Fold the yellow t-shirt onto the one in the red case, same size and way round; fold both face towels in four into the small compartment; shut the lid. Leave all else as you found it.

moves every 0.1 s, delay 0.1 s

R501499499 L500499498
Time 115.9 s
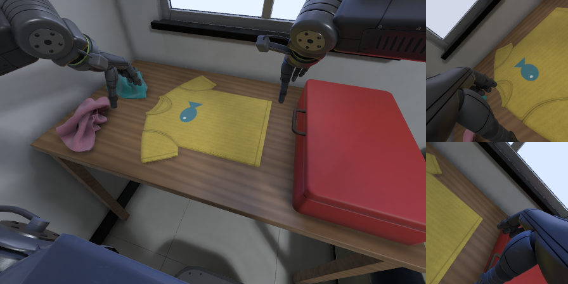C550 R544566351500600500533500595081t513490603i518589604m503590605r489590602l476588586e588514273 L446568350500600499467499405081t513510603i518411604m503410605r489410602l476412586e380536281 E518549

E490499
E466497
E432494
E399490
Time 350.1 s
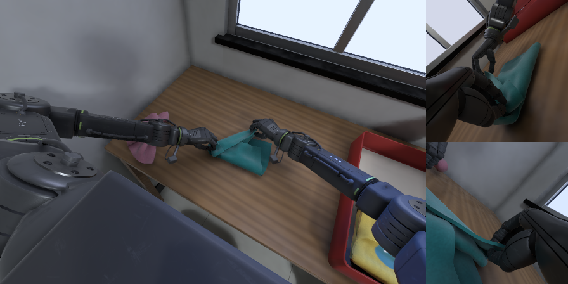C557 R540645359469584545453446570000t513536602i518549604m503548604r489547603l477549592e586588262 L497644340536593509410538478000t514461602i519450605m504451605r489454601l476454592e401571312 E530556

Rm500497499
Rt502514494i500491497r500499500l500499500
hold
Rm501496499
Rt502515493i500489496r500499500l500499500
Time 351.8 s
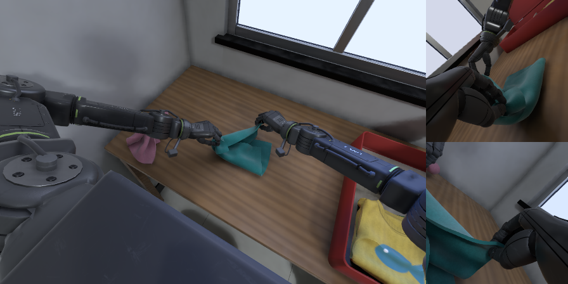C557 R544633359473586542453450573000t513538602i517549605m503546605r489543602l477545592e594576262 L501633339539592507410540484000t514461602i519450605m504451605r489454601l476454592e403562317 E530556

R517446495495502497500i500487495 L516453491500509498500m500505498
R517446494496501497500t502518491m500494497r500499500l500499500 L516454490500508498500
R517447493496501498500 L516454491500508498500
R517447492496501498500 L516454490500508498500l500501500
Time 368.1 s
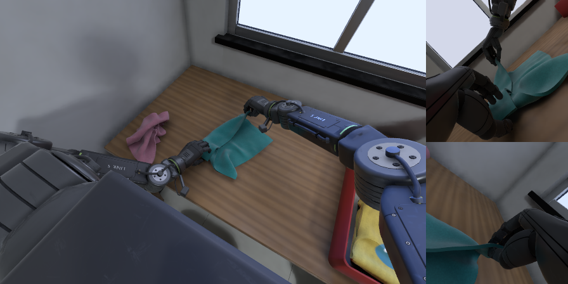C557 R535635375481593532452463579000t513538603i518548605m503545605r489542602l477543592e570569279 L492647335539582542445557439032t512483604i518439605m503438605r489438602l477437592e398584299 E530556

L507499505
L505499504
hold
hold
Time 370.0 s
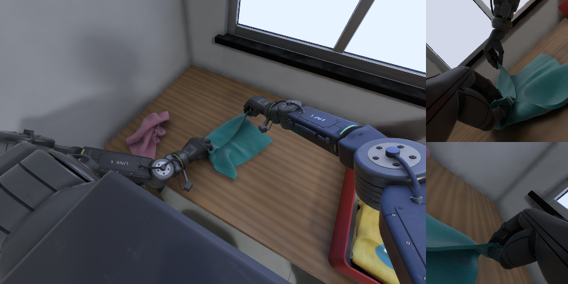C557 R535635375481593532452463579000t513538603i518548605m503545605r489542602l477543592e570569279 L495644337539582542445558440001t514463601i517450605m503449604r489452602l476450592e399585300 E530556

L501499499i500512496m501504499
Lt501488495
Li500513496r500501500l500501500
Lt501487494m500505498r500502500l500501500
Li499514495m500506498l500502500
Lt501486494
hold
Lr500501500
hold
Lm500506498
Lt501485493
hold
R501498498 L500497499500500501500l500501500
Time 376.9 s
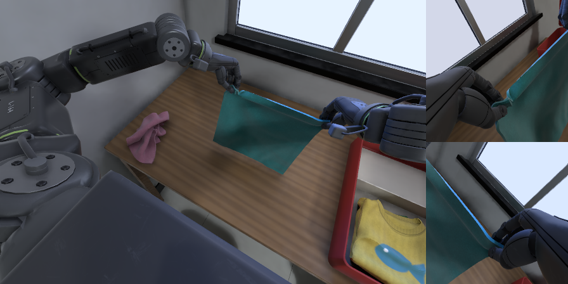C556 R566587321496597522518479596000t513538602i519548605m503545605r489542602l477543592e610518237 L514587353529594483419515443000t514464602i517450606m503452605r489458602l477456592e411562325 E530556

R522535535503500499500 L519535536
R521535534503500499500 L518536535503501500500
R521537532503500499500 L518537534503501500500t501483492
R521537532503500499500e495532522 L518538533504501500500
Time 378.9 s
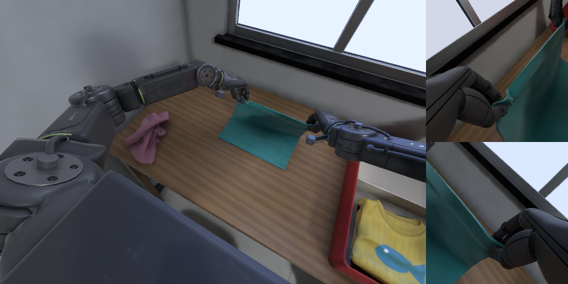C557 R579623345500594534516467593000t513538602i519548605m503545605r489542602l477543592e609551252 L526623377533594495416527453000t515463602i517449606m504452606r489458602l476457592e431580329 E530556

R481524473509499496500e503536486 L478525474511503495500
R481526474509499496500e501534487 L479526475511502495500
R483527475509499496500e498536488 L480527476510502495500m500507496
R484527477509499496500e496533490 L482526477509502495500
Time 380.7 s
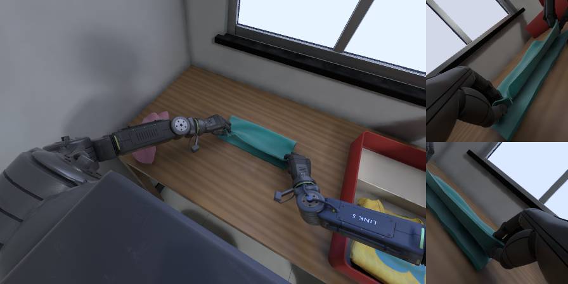C556 R565647327506582557509442581000t513538602i519548605m503545605r489542602l477543592e607582241 L513647360550585519421553470000t515462602i517449606m503451606r489459602l477457592e415598305 E530556

R501499499t500491502i499501500m500505500r500507500l500506500 L500498499500501501500t497508502i500502499m500499499r500493500l500494500
Ri499500500m500504500r500506500 L500497498500502501500t497508502r500493500l500493500
R500498498t500488501i499504499m500507500r500507500l500507500 L500496498500503501500t497511501i499497499m500495499r500492500
R500498497t500494501i500502500m500503501r500504500 L499496497500503500500t498507500i500498499m500498499r500497500l500496500
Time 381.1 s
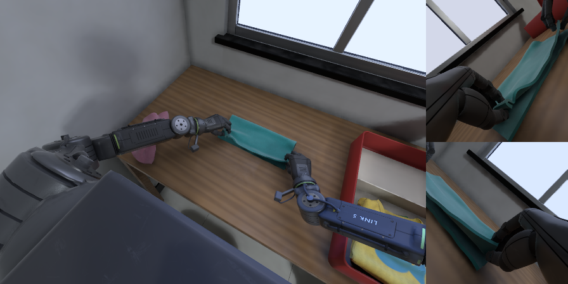C557 R565646327506582557509442581006t513531604i518549605m503549605r489549602l477549592e608582241 L513647360549585519420553471007t513470605i518451606m503450605r489451602l477450592e414598306 E530556

R499497493t500493500i500506500m500506500r500507500l500506500 L496495496500504500500t500507500i500494500m500494500r500494500l500493500
R498496488t500498500i500503500m500502500r500503500l500504500 L492494493500504500500t500501500i500498500m500498500r500498500l500495500
R496496481t500495500i500506500m500506500r500506500l500507500 L487493491499505501500t501504500i500494500m500494500r500493500l500493500
R495495476499499499500t500499500i500502500m500502500r500502500l500503500e507496489 L482492489499505501500t500502500i500497500m500498500r500497500l500497500
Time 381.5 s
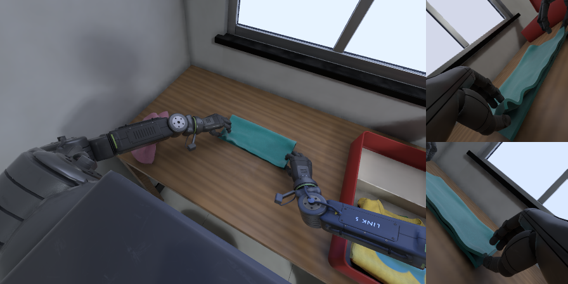C557 R565645324506582557509442581018t513524604i518554605m503555605r489555602l477556592e608582239 L511645358550585516419552474018t512477605i518446605m503445605r489446602l477444592e413598305 E530556

R495492477498496499500t500494500i500506500m500506500r500506500l500507500e509490490 L480489489498504503500t500506500i500494500m500494500r500493500l500494500
R496487483496493499500t500498500i500502500m500502500r500502500l500502500 L480484491496502504500t500502500i500498500m500498500r500498500l500498500
R497483494492488498500t500494500i500506500m500505500r500506500l500506500 L484479495494498506500t500505500i500495500m500495500r500495500l500495500e481459518
R498480504490484497500t500498500i500502500m500501500r500502500l500501500 L488477499492495507500t500502500i500498500m500498500r500498500l500498500e485451525
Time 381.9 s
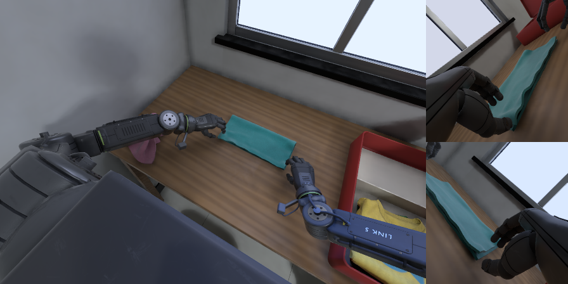C556 R563643318504583555504445583027t513520605i518559605m503560605r489560602l477562592e611580236 L504641355547587512416549476028t512481605i518441605m503440605r489440602l477439592e408593304 E530556

R499478510488482497500t500495500i500505500m500505500r500505500l500505500 L490475501492492507500t500504500i500496500m500496500r500496500l500496500
R499477513488481497500t500498500i500501500m500502500r500501500l500502500 L490475502491492507500i500498500m500498500r500498500
R499477513488481497500t500495500i500504500m500505500r500504500l500505500 L490474502491491507500t500503500i500497500m500497500r500497500l500497500
R499477513488481497500t500498500i500502500m500502500r500502500l500502500 L491474502490491508500
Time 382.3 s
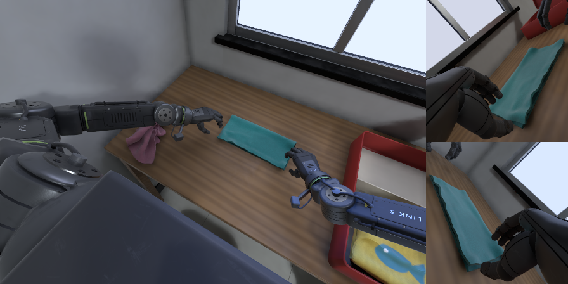C557 R562636321497590543483457589035t513516605i518563605m503564605r489564602l477566592e615567238 L500633356538592507415538465035t512484605i518437605m503437605r489436602l477435592e403576312 E530556

R499477512488481497500t500495500i500505500m500504500r500505500l500504500 L491474502491491508500t500502500i500498500m500498500r500498500l500498500
R499477512488481497500t500498500i500502500m500501500r500502500l500501500 L491475502491491508500t501502500i500498500m500498500r500498500l500498500
R499477513488481497500t500496500i500504500m500504500r500504500l500504500 L491475502491491508500t501503500i500498500m500498500r500498500l500498500
R499477513488482497500t500498500i500502500m500502500r500502500l500502500 L492476502491491508500i500498500m500498500r500498500l500498500
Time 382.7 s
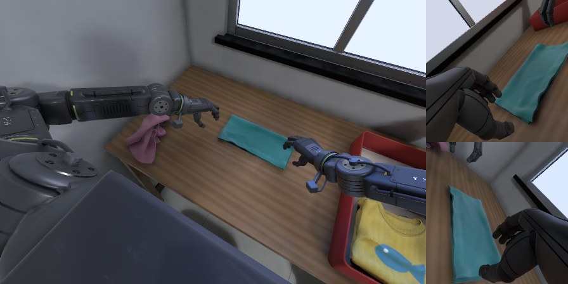C557 R562629325492596528461471588043t512512605i518567605m503567605r489568602l476569592e614551245 L496625357529596500416525452040t513487605i518434605m503434605r489434602l477432592e401568313 E530556

R499480511490485498500t500497500i500503500m500503500r500503500l501503500 L493478502493492507500t500502500
R500484508492489498500m500502500 L494483501495494505500i500499500
R500490504495493499500t500498500 L497489500497497503500
L499495499
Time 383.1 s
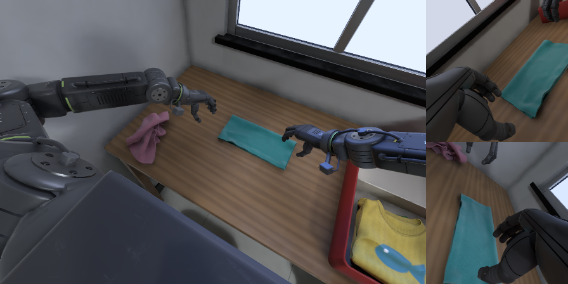C557 R561622328490598516446482582049t512509605i518570605m503570605r489571602l477573592e607536253 L494618357521598495419515443043t513489605i518433605m503433605r489432602l477430592e400565313 E530556

Rl499501499
hold
Rl500500499
hold
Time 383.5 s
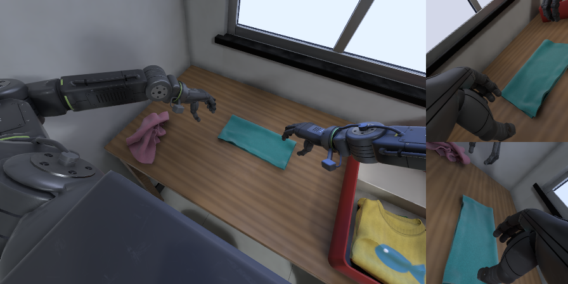C557 R561622329490599514445483581050t512508605i518570605m503571605r489571602l477573591e606533255 L493618357521598494419513443044t513489605i518433605m503433605r489432602l477430592e400564314 E530556

Rl500499500
R497502502500498499500i500501500m500501500r500501500l500501500
R493507508499496498500l500501501
R486514517498492497500t500498500i500502500m500502500r500502500l501499501
R479522526497488496500l500501500
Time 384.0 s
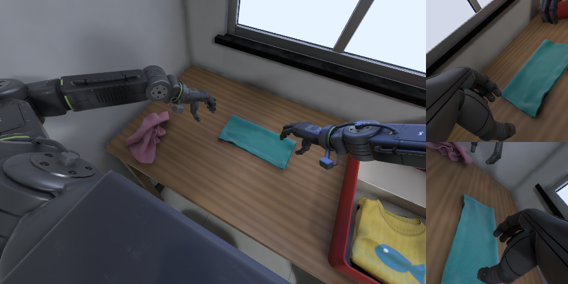C556 R560623331491599513442484580051t512508605i518571605m503571605r489572602l477575592e604534257 L493618358520598494419513443044t513489605i518433605m503433605r489432602l477430592e400564314 E530556

R474526532497485495500t500497500i500502500m500502500r500502500
R471528534496483495500e458530538
R470528534496483494500t500498500i500502500m500502500r500502500l500502500e457539535
R471529535497483494500i500502500e455549529 Le501501501
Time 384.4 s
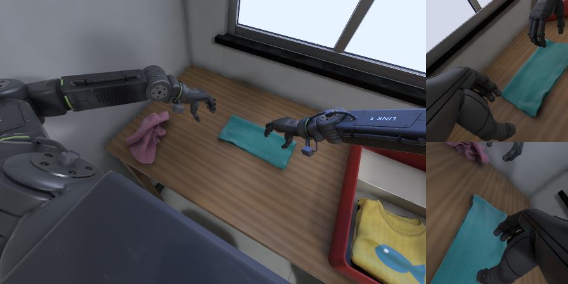C557 R552632341495600507428492569055t512505605i518573605m503573605r489574602l477575592e593540269 L494618357520598494419513443044t513489605i518433605m503433605r489432602l477430592e400564313 E530556

R474529531497485494500t500498500i500502500m500502500r500502500l500502499e456555523
R478529526498488496500e457557516
R485525517499492497500e464549510
R493522508500496498500e475537503
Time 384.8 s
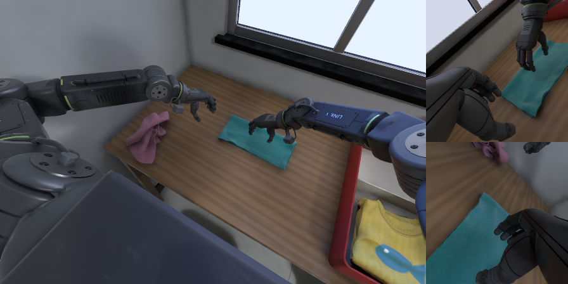C557 R543642352500600502416499555059t512504605i518575605m503575605r489576602l477575592e578558278 L494618357521598494419513443044t513489605i518433605m503433605r489432602l477430592e400564313 E530556

R498517502e485526500
R500513499e491518499
R501508499e493512499
Re496506499
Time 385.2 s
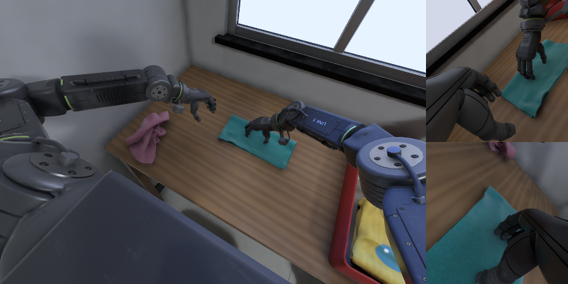C557 R542648354501600502415500553059t512503605i518575605m503575605r489576602l477575592e571568279 L494618357521598494419513443044t513489605i518433605m503433605r489432602l477430592e400564314 E530556

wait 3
R501502498
Rt500502500i500498500m500498500r500498500l500501500
R501503498t500505500i500497500r500494500l500497500
Rt501515500i499492500m500496500
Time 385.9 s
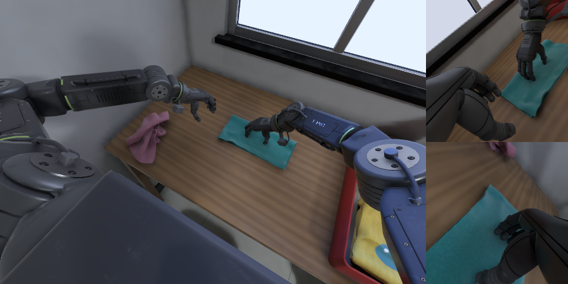C557 R542649354501600502415500553059t513503605i518575605m503575605r489575602l477575592e571569279 L494618357521598494419513443044t513489605i518433605m503433605r489432602l477430592e400564314 E530556

Rt501525498i499487500m500493500r500495500l500496500
R500502498t502525496i499486499m500492499r500496500l499497500
Rt501518496i500487499m500491499r500493500l500494500
Rt501508498i500491499m500492500r500492500l499494500
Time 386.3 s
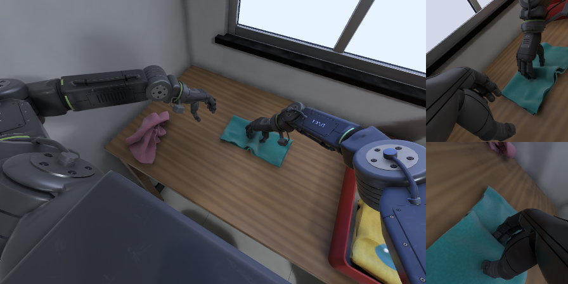C556 R542649354501600502415500553032t513523604i517566605m503569605r489569602l477570592e571570279 L494618357521598494419513443044t513489605i518433605m503433605r489432602l477430592e400564314 E530556

Rt500498501i500496500m500496501r500495500l500496500
Rt499488503i500504501m500502501r500502500l500502500
Rt499482503i501508501m500505501r500506500l500505500
Rt499482502i501509501m500506501l500505500
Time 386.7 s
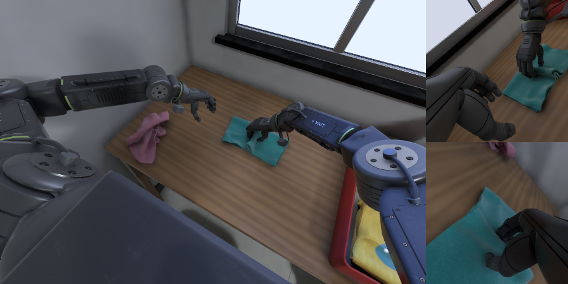C557 R542649354501600502415500553022t514527603i517560605m503563605r489563603l477565592e571570279 L494618357521598494419513443044t513489605i518433605m503433605r489432602l477430592e400564314 E530556

Rt499485501i501509500m500505501
Rt500488500i500507500m500504501
Ri500506500m500504501
Rt500499500i500502500m500501500r500497500l500498500
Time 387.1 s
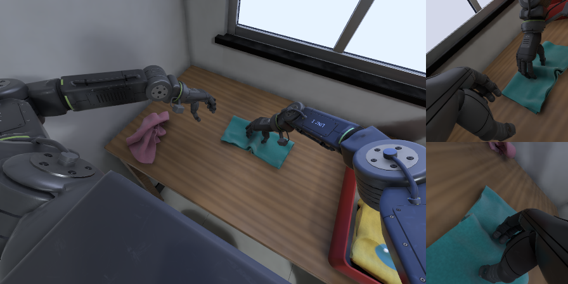C556 R542649354501600502415500553045t512510605i518568605m503567605r489568603l477570592e571569279 L494618357521598494419513443044t513489605i518433605m503433605r489432602l477430592e400564314 E530556

Rt501512500i500495500m500498500r500494500l500494500
Rt501522497i500490499m500495499
Rt502528494i500486498m500493499
Rt502523494i500487498m500492499r500496500l500497500
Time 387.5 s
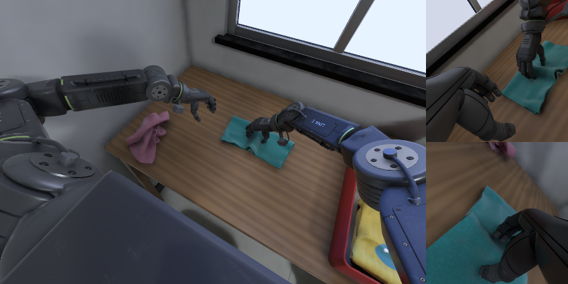C556 R542649354501600502415500553038t512515604i518566605m503567605r489564603l477565592e571569279 L494618357521598494419513443044t513489605i518433605m503433605r489432602l477430592e400564314 E530556

Rt501512497m500493500r500495500l500495500
Rt500502501r500494500l500494500
Rt500497502i500497500r500494500l500494500
Ri500497500m500497500l500495500
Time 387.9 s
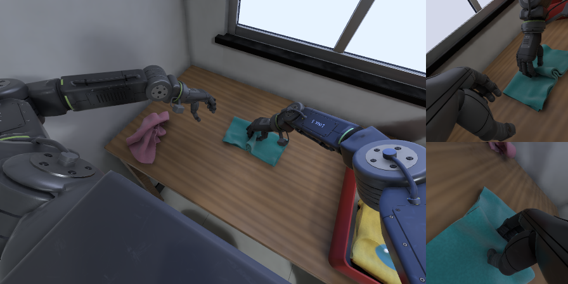C557 R542649354501600502415500553011t514534601i518556604m503559604r489558603l476560592e571570279 L494618357521598494419513443044t513489605i518433605m503433605r489432602l477430592e400564314 E530556

Rt500497501r500496500l500496500
Rt500499500i500497500m500497500
Rt500507498i500493499m500496500
Rt501513495i499490498m500495499r500498499l501499500
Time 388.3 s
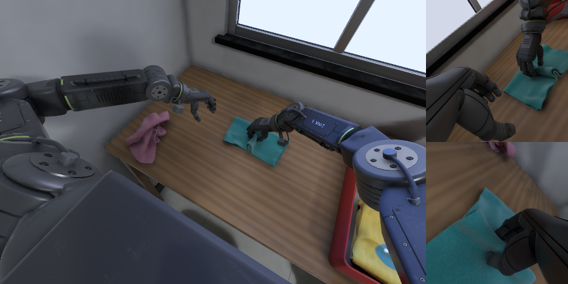C557 R542649354501600502415500553012t514531602i518555604m503556604r489553603l476555592e571570279 L494618357521598494419513443044t513489605i518433605m503433605r489432602l477430592e400564314 E530556

Rt501514495m501495499l501499500
Rt501514494i499490497m501494498r500498500l500498500
Ri500490497r500498500l500498500
Rt502514494m500494499l500498500
Ri500489497r500498500
Rl500499500
Rt501515494m500494498r500498500l500498500
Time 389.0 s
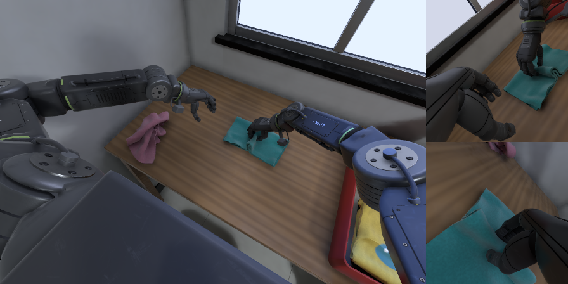C557 R542649354501600502415500553007t514533602i518552605m503553605r489550603l477551592e571570279 L494618357521598494419513443044t513489605i518433605m503433605r489432602l477430592e400564314 E530556

Ri499489496
Rt501516493m500494498r501498500
Ri500488496
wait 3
R501495497499500500500m501494498e503501499
R502488497e509495498
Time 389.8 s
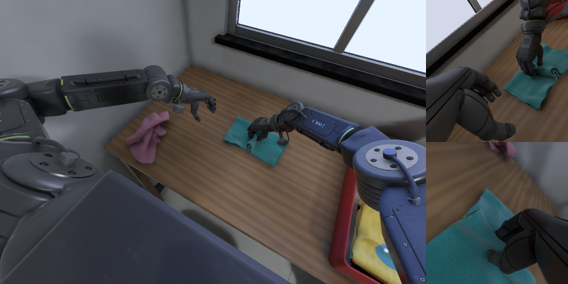C557 R542649354501600502415500553007t514533602i518552605m503553605r490549603l477550592e571570279 L494618357521598494419513443044t513489605i518433605m503433605r489432602l477430592e400564314 E530556

R502477497499501500500e514483499
R502467496m500494498r500498499l500499500
R503460495499503501500t501517493
R503459493499504501500
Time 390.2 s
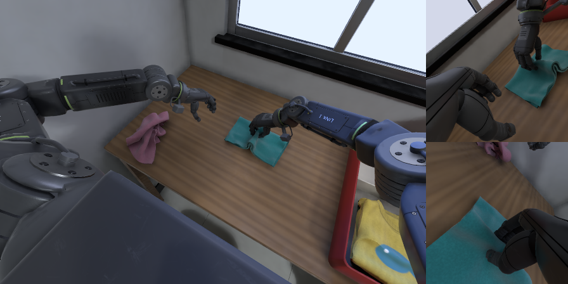C557 R542641353501600501416500554006t514533602i518552605m504552605r490548602l477549592e575564278 L494618357521598494419513443044t513489605i518433605m503433605r489432602l477430592e400564313 E530556

R506458491499506502500m500494498
R509458488500508502500i499488496m500493498
R513458483501512502500
R517459479502515503500i499487496l500499500
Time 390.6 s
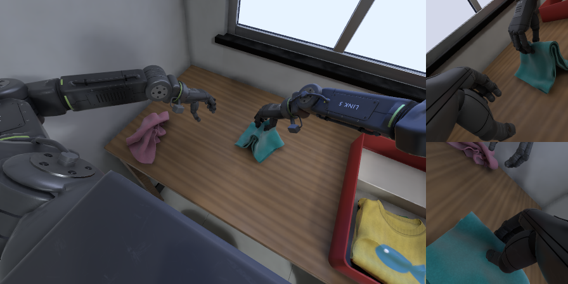C557 R544627351500600501420499560006t514533603i518552605m503552605r490548602l477549592e583550276 L494618357521598494419513443044t513489605i518433605m503433605r489432602l477430592e400564313 E530556

R519459476502517503500t502518492r500498500
R521460475503518504500m500493497
R523462474503519503500m500492497
R525464474504520503500i499487495l500499500
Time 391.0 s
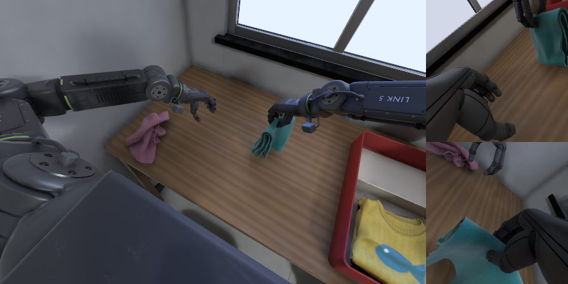C557 R551613343497600505434494575006t513533603i518551605m503552605r490547602l477548592e591532269 L494618357521598494419513443044t513489605i518433605m503433605r489432602l477430592e400564314 E530556

R527467473504521503500
R527471474505520504500t503519492
R524479479505516503500
R519487485504512502500e509487481
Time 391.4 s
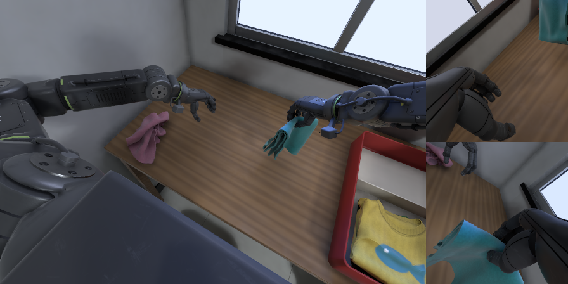C557 R559602335495599512455487588006t512533603i518551605m503552605r490547602l477547592e594514258 L494618357521598494419513443044t513489605i518433605m503433605r489432602l477430592e400564314 E530556

R516492489502509500500m501492497e510495485
R514494490502508500500r500498500e512499486
R514494489502508500500
R518492486504511501500
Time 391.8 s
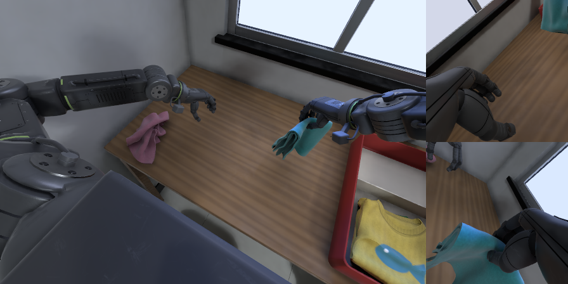C557 R565599331496599516465483592006t512533603i519551605m503552606r490546603l477547592e597511252 L494618357521598494419513443044t513489605i518433605m503433605r489432602l477430592e400564314 E530556

R525490481506515502500
R531488477508518502500
R534488475509519503500e531512458
R531489478508518502500e529516460
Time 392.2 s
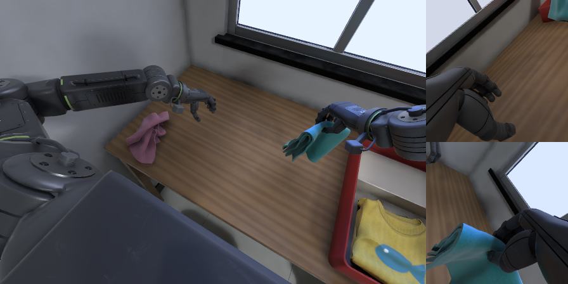C557 R573596325497597524482475595006t511533603i519551605m503553606r489546603l477547592e603511243 L494618357521598494419513443044t513489605i518433605m503433605r489432602l477430592e400564314 E530556

R526491482506515502500e525518466
R517494488504510501500
R509497493
hold
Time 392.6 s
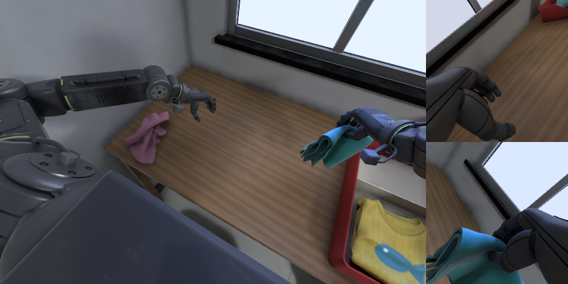C556 R582593320500595532499468595006t511534603i519551605m503553606r489546603l477547592e612516230 L493618358521598494419513443044t513489605i518433605m503433605r489432602l477430592e400564314 E530556

hold
hold
hold
hold
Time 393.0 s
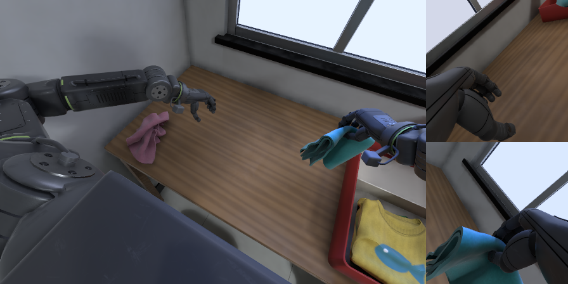C557 R582593320500595532499468595006t511534603i519551605m503553606r489546603l477547592e613517229 L493618358521598494419513443044t513489605i518433605m503433605r489432602l477430592e400564314 E530556

hold
hold
hold
hold
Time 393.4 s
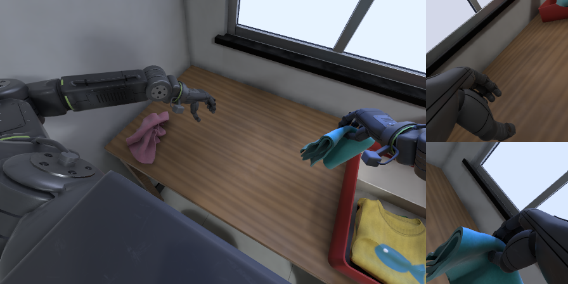C556 R582593320500595532499468595006t511534603i519551605m503553606r489546603l477547592e613517229 L493618358521598494419513443044t513489605i518433605m503433605r489432602l477430592e400564314 E530556

hold
hold
hold
hold
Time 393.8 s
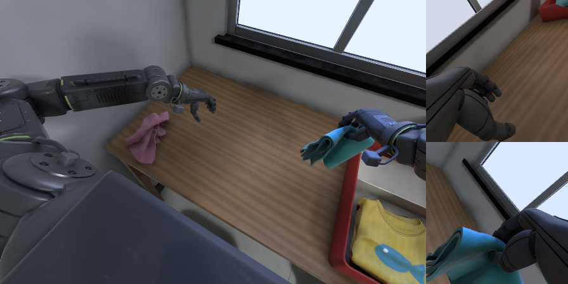C556 R582593320500595532499468595006t511534603i519551605m503553606r489546603l477547592e613517229 L493618358521598494419513443044t513489605i518433605m503433605r489432602l477430592e400564314 E530556

hold
hold
hold
hold
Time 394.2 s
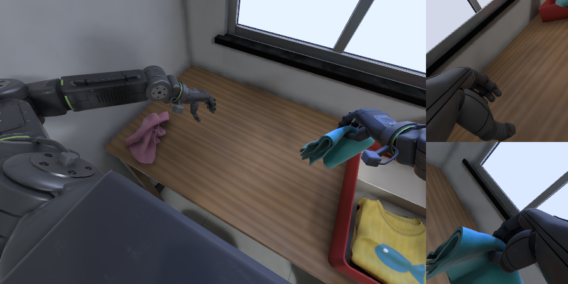C556 R582593320500595532499468595006t511534603i519551605m503553606r489546603l477547592e613517229 L493618358521598494419513443044t513489605i518433605m503433605r489432602l477430592e400564314 E530556

Rt504514495i499489497m500492497r500500499l500501500
Rt503504499i499494498m500495498r500502499l500503500
Rt502496501i499498500m500497499r500504499l500505500
Rt502496501i499499499
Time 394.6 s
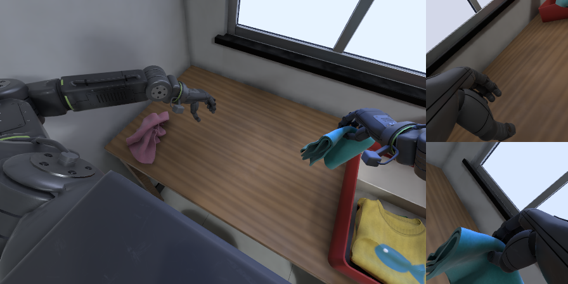C556 R582593320500595532499468595007t511532603i518551606m503553606r489547602l477549592e613517229 L493618358521598494419513443044t513489605i518433605m503433605r489432602l477430592e400564314 E530556

Rt502497501i499499500r500503500
Rt502499501m501497499r500501500
Ri500498500
hold
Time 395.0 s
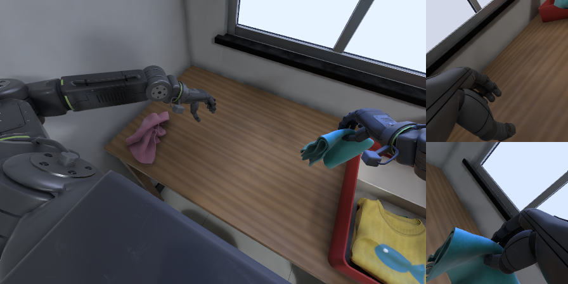C556 R582593320500595532499468595012t513526605i517551606m503550605r489551602l477552592e613517229 L493618358521598494419513443044t513489605i518433605m503433605r489432602l477430592e400564314 E530556

Rt500502499
Rt500503499 E496500
E477498
Rt500503499i500499499 E445495
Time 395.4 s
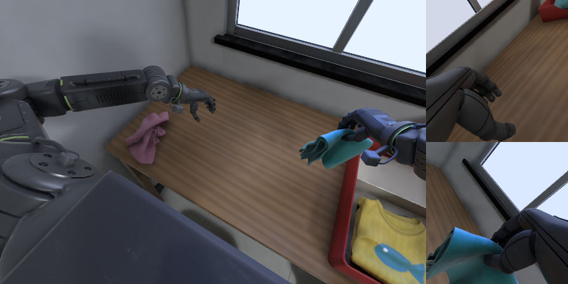C556 R581593320500595532499468595011t513526605i518550606m504550605r489551602l477552592e613517230 L493618357521598494420513442044t513489605i518433605m503433605r489432602l477430592e399564313 E530556

Rt500504499m499499499 E411491
E385489
Rt500504499 E376488
E386489
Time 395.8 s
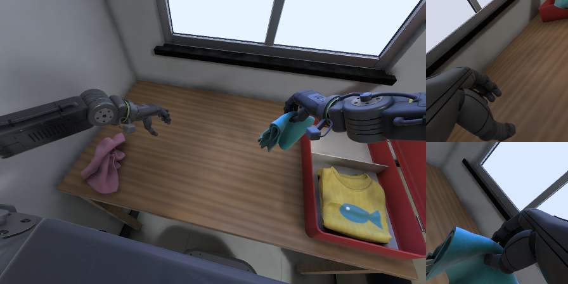C555 R546594343489595530466468588010t513527605i518550605m503550605r489551602l477552592e606517269 L449619347521598501445513418044t513489605i518433605m503433605r489432602l477430592e377565273 E509554

Rt500504499m500499500 E413492
Rt500504499i499498500
hold
Rt500504499
